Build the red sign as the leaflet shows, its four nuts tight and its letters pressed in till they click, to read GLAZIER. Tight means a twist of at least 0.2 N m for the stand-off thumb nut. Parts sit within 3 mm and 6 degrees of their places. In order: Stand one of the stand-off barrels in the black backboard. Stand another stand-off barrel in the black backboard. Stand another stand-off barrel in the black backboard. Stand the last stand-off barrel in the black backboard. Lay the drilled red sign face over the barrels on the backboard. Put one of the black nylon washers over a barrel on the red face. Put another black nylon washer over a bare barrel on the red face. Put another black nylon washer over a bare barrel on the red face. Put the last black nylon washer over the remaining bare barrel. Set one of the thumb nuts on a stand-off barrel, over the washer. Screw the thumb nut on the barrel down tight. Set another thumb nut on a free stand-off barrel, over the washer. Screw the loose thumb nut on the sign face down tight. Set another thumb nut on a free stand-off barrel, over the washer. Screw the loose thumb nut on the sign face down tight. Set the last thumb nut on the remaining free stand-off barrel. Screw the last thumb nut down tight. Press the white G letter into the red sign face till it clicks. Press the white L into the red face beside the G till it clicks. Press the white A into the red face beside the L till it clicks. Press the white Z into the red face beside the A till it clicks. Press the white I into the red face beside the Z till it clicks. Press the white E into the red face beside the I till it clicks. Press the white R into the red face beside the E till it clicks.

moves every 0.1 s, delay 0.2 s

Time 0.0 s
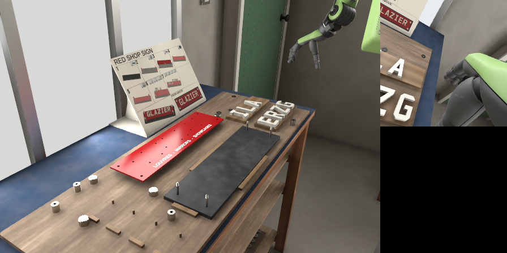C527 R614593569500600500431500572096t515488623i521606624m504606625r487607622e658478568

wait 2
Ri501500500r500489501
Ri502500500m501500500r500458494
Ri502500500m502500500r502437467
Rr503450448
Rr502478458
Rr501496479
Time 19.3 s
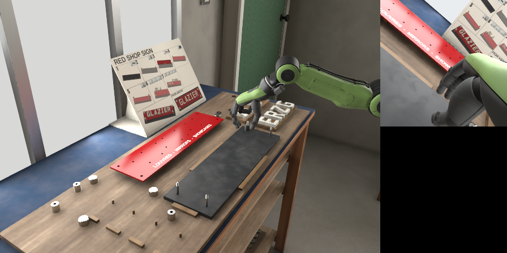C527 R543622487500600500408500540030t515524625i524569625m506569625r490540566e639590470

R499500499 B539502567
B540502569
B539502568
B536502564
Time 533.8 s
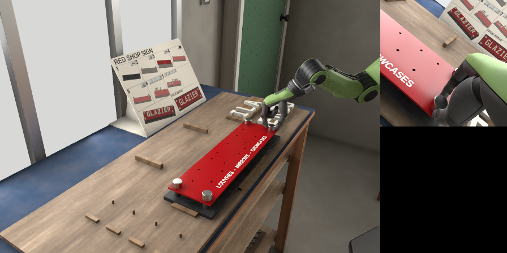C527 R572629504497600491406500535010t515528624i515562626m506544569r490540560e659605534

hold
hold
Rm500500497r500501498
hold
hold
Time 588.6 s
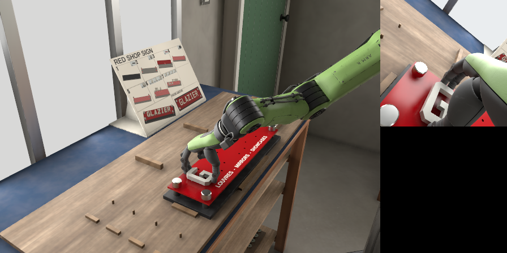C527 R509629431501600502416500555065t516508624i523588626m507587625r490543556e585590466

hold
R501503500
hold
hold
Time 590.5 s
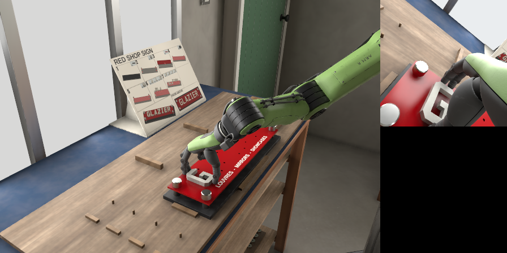C527 R509629431501600502416500555077t515502624i524594626m507594625r490543556e585590466

Rr500499506
R500498500
R500492500500502500500r500499504
R500484499500503500500
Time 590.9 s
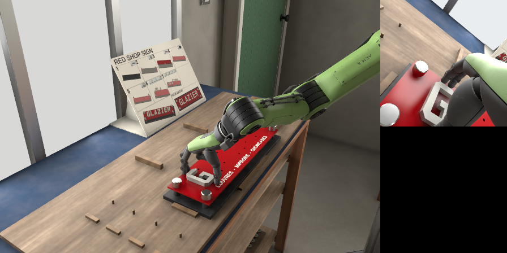C527 R509629431501600502416500555081t515499624i524595626m507595625r490541564e585590466

R499477492500499500500
R499475485499494500500
R498484480499489500500
R497495476500485500500
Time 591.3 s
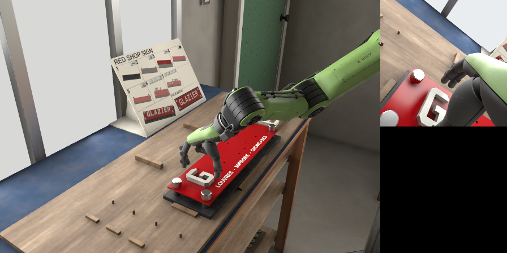C527 R508620428501600502415500553081t515499624i524595626m507595625r490540566e583588464

R497500472499484500500
R497501470499484501500
R496500469499483501500
R496500466499483500500
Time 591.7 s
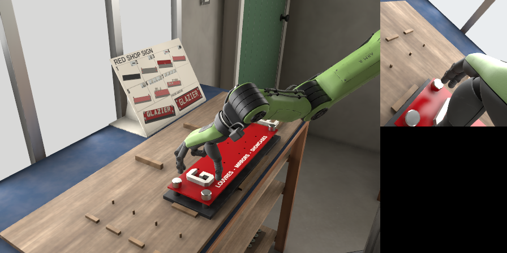C527 R507619417501600501405500532081t515499624i524595626m507595625r490540566e583588458

R496499464499484500500
R496500465499485500500
R498500478499491501500
hold
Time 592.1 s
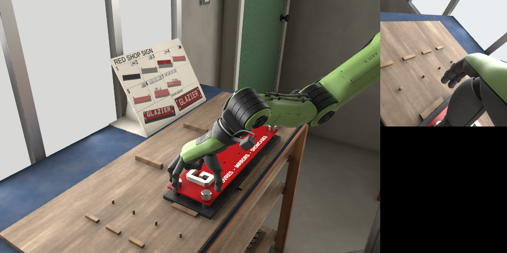C527 R505619404501600501401501510081t515499624i524595626m507595625r490540566e583587451

hold
R500500500500500500500
hold
B499500499
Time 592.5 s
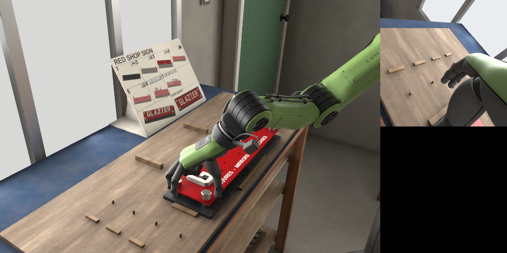C527 R505619400500600500400500505081t515499624i524595626m507595625r490540566e584586447

B494500493
B484500481
B472501467
R501497504 B461502454
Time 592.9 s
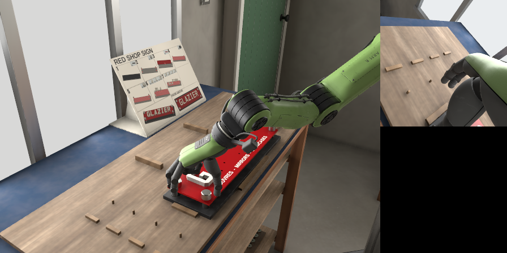C527 R504619407500600500400500507081t515499624i524595626m507595625r490540566e585586453

R501497504 B452502444
B445503437
R502499500 B441504431
B438504428
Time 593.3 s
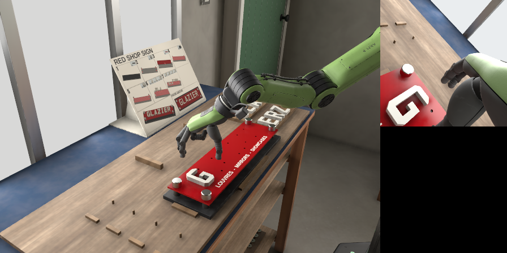C527 R510619448500600500402500521081t515499624i524595626m507595625r490540566e594586477

R501499501 B438504429
B441504431
B446503436
R500500498 B452503445
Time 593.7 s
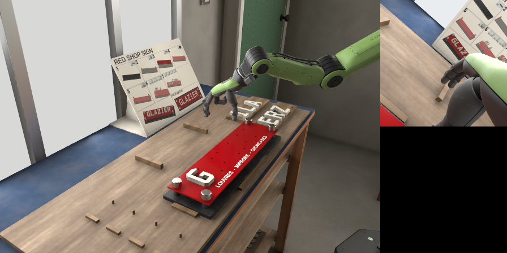C527 R534619518500600500411500545081t515499624i524595626m507595625r490540566e626586528

B461502454
B471501466
R499501498 B482501480
R498501497
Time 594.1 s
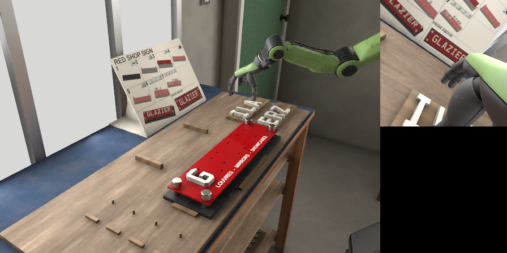C527 R554618552500600500418500557081t515499624i524595626m507595625r490540566e644586548

R498501497
hold
hold
hold
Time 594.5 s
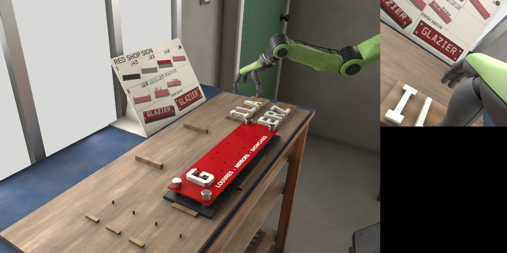C527 R557619556500600500419500558081t515499624i524595626m507595625r490540566e650586553

R502518504 B500500500
R501538506500499500500
R501541504500498500500
R501532502500497500500
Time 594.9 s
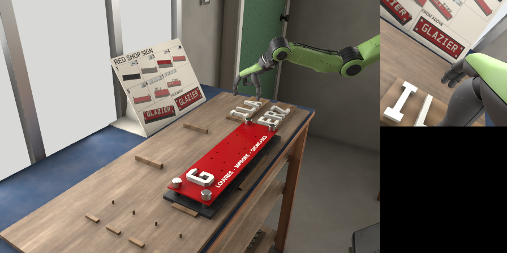C527 R558627558500600500418500558081t515499624i524595626m507595625r490540566e652588553

R501517501
hold
R500500500
hold
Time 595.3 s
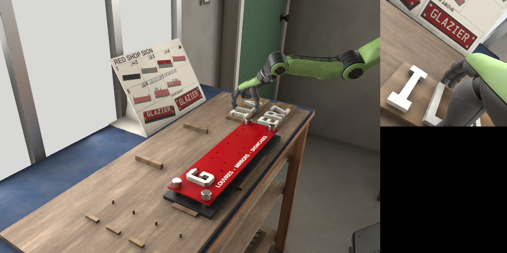C527 R558636558500600500417500556081t515499624i524595626m507595625r490540566e653590553

Rt500505500i500497500m500496500
Rt500513500i500489500m500488500
Rm500488500
Rt499505500i500497500m500495500
Rt500505500i500499500m500499500
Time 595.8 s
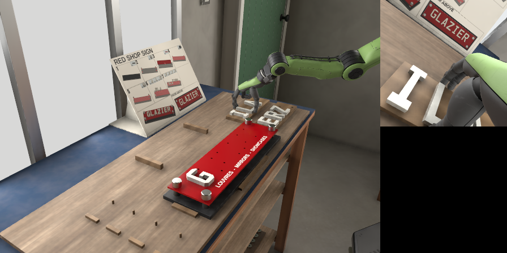C527 R558636558500600500417500556065t515507624i524588626m507585625r490540566e653590553

Rt501517499i499492500m500494499r500500498
Rt502530496i499485499m499487497r500500497
Rt502532495i499482499m499487497
Rt502530495i499480498m500491498r500500497
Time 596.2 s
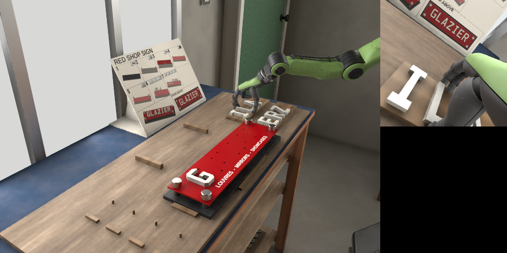C527 R559636558500600500417500556059t515509624i524589626m506578624r490540564e653590553

R498499500t502522497i499484499m500499500r500500497
R498493500501499500500t501515499i499487500m500504502
R499483501501500500500t501511499i499490500m500507502r500501497
R500468503501503500500t501508499i499491500m500507501
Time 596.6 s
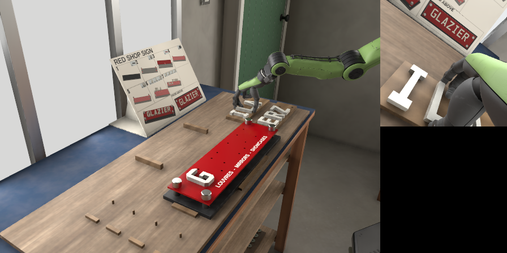C527 R559635558501600500417501556055t515510624i524589625m506570623r490540561e653590553

R504458506500507500500t501505500i499492500m500505501r500501497
R513467513500512500500t502504500i499493500m500504501r500501499
R520482521500515500500t502506500m500502500r500501500
R522494525500517500500t502510500i499491500m500499500
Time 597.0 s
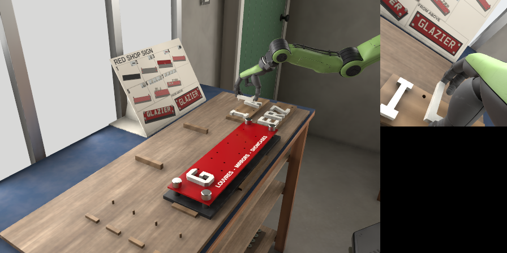C527 R561620561500600501423500564061t515508624i524589625m506579625r490542557e652587557

R521499524500518500500t501513499i499489500m500497499r500501499
R520500522500518500500t501515499m500496499
R520499521500518500500t501514499
R519500520500518500500t501512499i499490500m500499500r500500499
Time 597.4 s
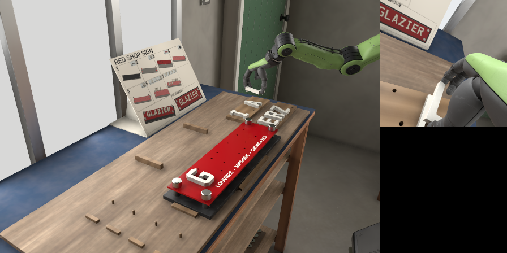C527 R570619571500600500443500582059t515509624i524589625m506577624r490543557e656588564

R516500518500516500500t501511499m500501500
R510500511500510500500t501509500i500491500m500502501
Rt501508500
R501500500500500499500t502507500i499492500m500502500
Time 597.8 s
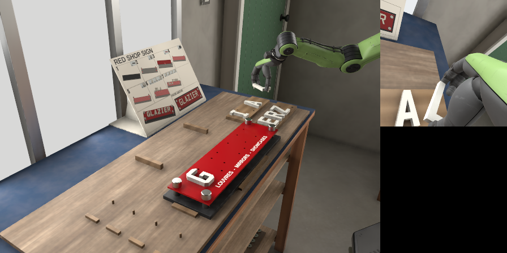C527 R577619579499600500462500593059t515509624i524589625m506577624r490543556e658588568

Rm500501500
Rt502509500i499491500 B501500501
Rt501511500i499490500m500499500 B506500507
Ri499489500 B515500520
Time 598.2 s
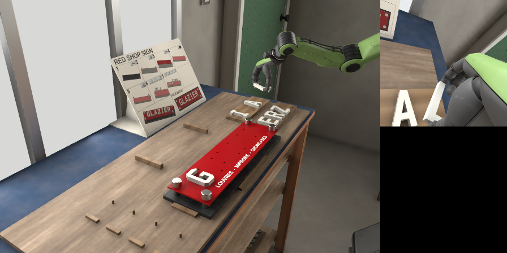C527 R577619578500600500463500593060t516509624i524589625m506578625r490543556e658587568

Rt501512499 B526501534
R497501496m500499500 B536501546
Rt501513499 B545502555
Rt501512499i500490500 B551503564
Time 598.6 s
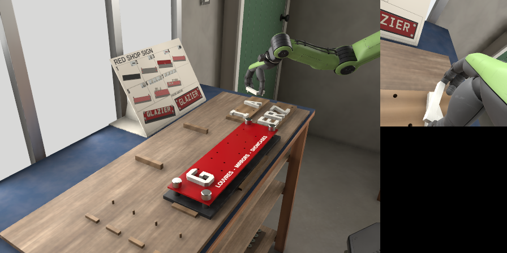C527 R561619557500600500454500589059t515509624i523589625m506577625r490543556e642588554

Rt501510499 B555503570
R500500498t501509500i499491500m500501500 B556504571
Rt501508500 B555504571
Ri499492500 B552503566
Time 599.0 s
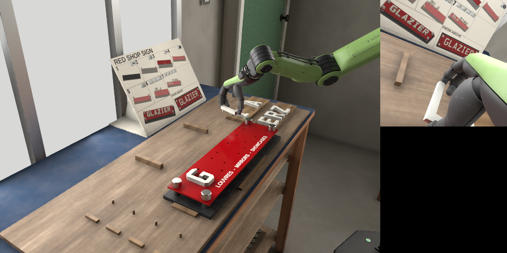C527 R532619504500600500436500577059t515509624i524589625m506577625r490543556e613587519

Rm500501500 B547503558
Rt502510500i499490500 B540502551
Rm500499500 B532501540
R501498502t502511499 B521501526
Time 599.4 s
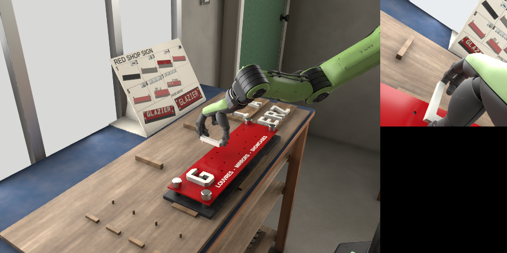C527 R516619453500600500423500563060t515509624i524589625m506578625r490543556e593588484

Rt501512499i499489500 B510501514
R501498504
R501499503t501510499i499490500
Rt501509500i499491500m500501500
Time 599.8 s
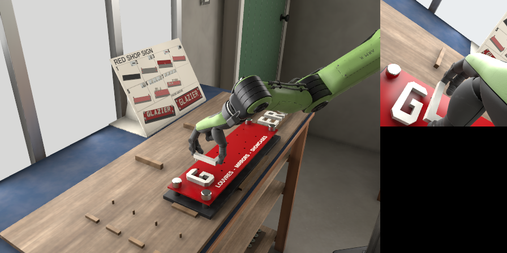C527 R514619440500600500420500560059t515509624i524589625m506577625r490543556e589587474

hold
Rt501508500
Rt501509500
Rt501510499i500490500
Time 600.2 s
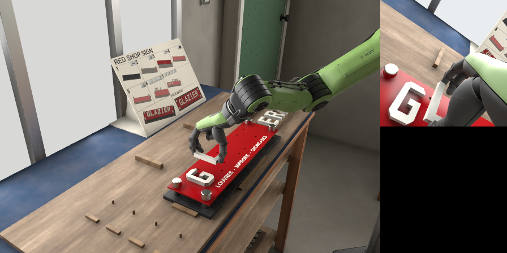C527 R514619440500600500420500560060t515509624i523589625m506578625r490543556e589587474

Rt501511499m500499500
hold
Rt501510500i499491500 B500500500
R502509501501499500500t501509500m500501500
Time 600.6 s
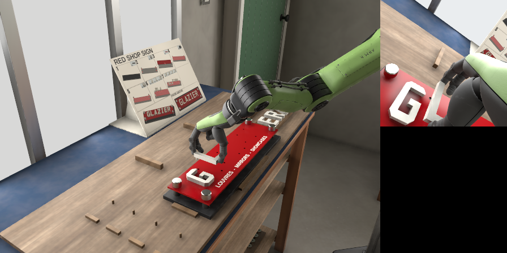C527 R514619440500600500420500560059t515509624i524589625m506578625r490543556e589587474

R504521502501497499500t502508500i499492500
R504519501501497499500
R501508500t502509500i499490500
Rt501510499
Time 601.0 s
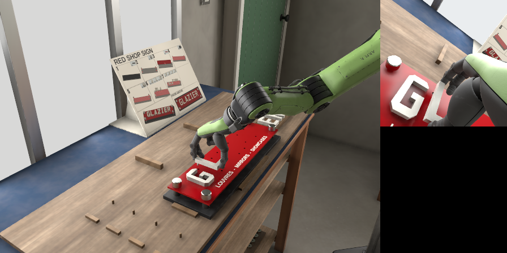C527 R515625441501600501418500557060t516509624i524589625m506578625r490543556e591590475

Rm500499500
Rt501511499
R501501500t501510500i499491500
R501503501t501509500m500501500
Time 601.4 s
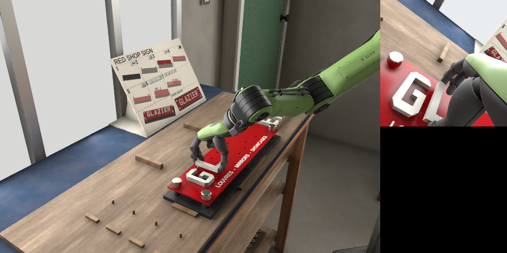C527 R515625441501600501418500557059t516509624i524589625m506578625r490543556e591590475

R501505501t501508500i499492500
R500505500
R500505500t501509500i499490500
R500505500499500501500t501510500m500499500
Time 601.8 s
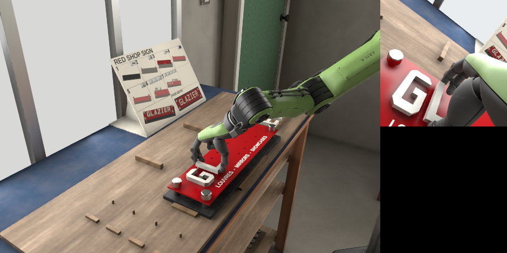C527 R515627441501600501418500557060t516509624i524589625m506578625r490543556e591590475

R501506500t501511500
R501506500
hold
R500503500
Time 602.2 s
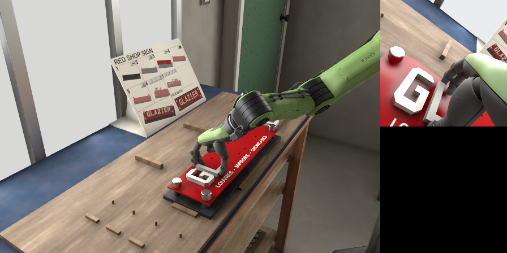C527 R515629441500600500418500557059t516509624i524589625m506577625r490543556e592591475

Ri499491500
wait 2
R500501501
R500498501
R500497501
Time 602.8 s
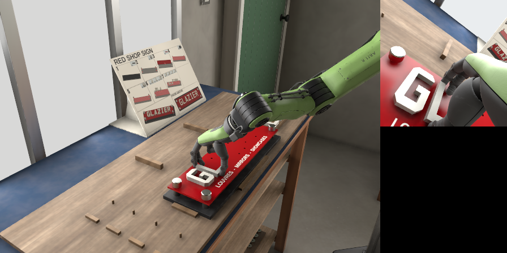C527 R515630441500600500418500557059t515509624i523589625m506577625r490543556e592591475

hold
R501498501500500500500i499490500
hold
R500498500
Rt501505500i500496500
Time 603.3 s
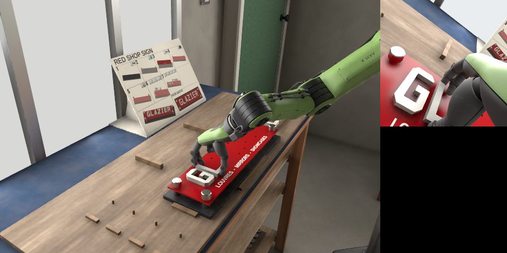C527 R515629441500600501418500557059t515509625i523589625m506577625r490543556e592591475

Rt500499500i500501500
Rt500498500i500502500m500502500
Rt500497500i500503500m500504500
Rt500496500i500504500m500505500
Rt500492500i500508500m500515500r500499503
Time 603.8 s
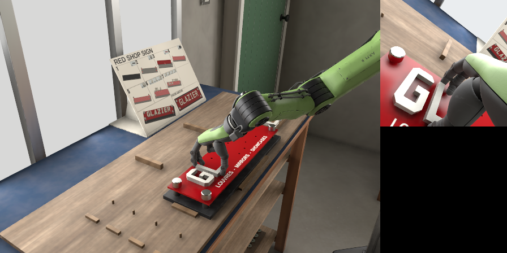C527 R515629441500600501418500557062t515507625i523591625m506578625r490543556e592591475

Rt500492500m500515501r500499505
Ri500501500r500499505
Rr500499505
Rr500499505
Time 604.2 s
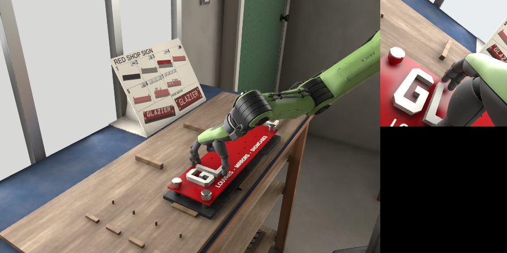C527 R515629441500600501418500557081t515500625i524598625m506592625r490542559e592591475

R500494500500501500500
R500484500500503500500
R499478494500500500500
R498476486500493500500
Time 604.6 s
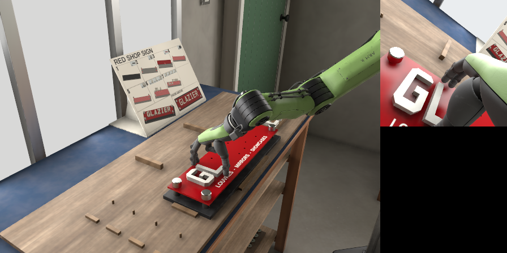C527 R515628441500600501418500558084t515497625i524596625m506596626r490541565e591591475

R496483479500488500500
R495493475500485500500
R494499472500483500500
R493500470500482500500
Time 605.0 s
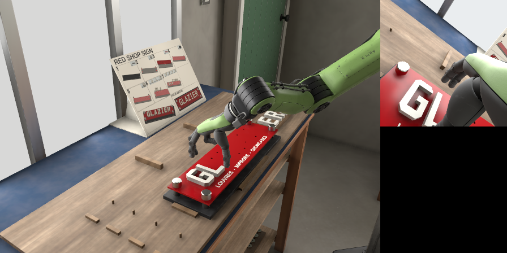C527 R514619436500600500414500550084t515497625i524596625m506596626r490541565e589588472

R493500467500482500500
R493500466499483501500
R495499475499488501500
hold
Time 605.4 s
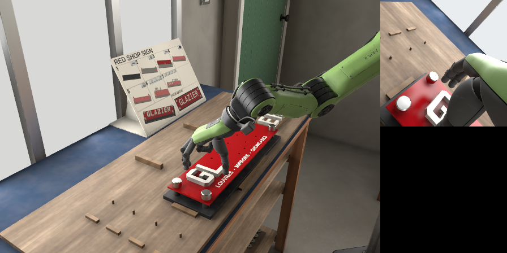C527 R511619421501600501403501522084t515497625i524596625m506596626r490541565e589587462

R500500498
hold
hold
B497500496
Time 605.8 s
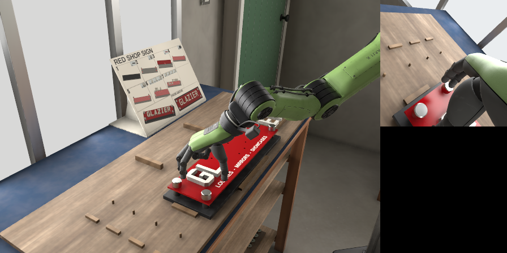C527 R510619416500600500401500515084t515497625i524596625m506596626r490541565e589587460

B491500486
B483500473
R501498504 B474501460
B467501450
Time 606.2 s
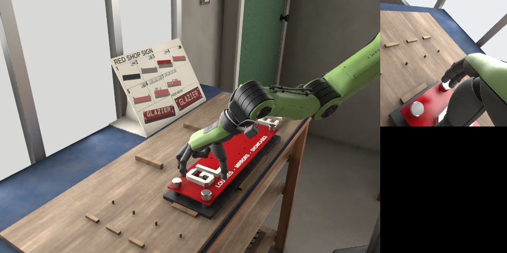C527 R510619420500600500401500517084t515497625i524596625m506596626r490541565e590587463

R501499502 B462502442
R501499500500500500500 B458502435
B454503429
R501499500 B452503426
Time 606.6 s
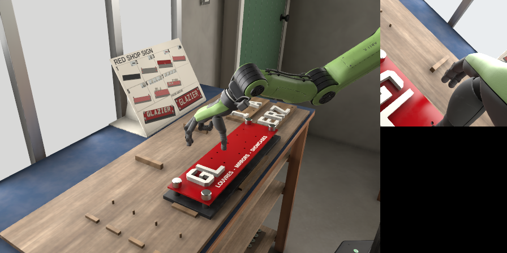C527 R516619468500600500406500534084t515497625i524596625m506596626r490541565e605587500

B452503426
R501499500 B453503428
B456503432
B461502440
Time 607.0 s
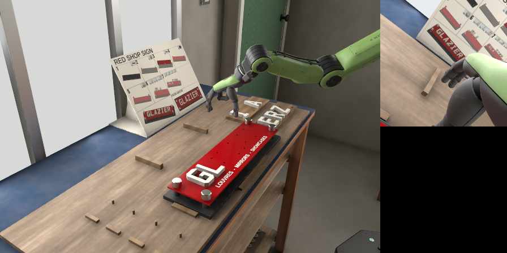C527 R536619526500600500416500555084t515497625i524596625m506596626r490541565e630587536

R500500498 B466502448
B473502457
B480501470
B488501484
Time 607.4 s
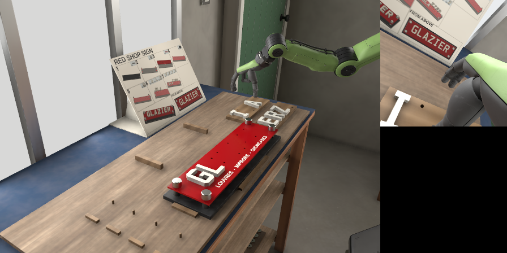C527 R559618563500600500426500568084t515497625i524596625m506596626r490541565e649587555

R498501497
hold
hold
hold
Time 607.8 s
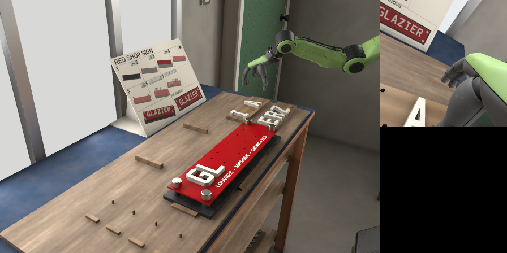C527 R568618575500600500430500572084t515497625i524596625m506596626r490541565e658587562

hold
hold
R500500499500500500500
hold
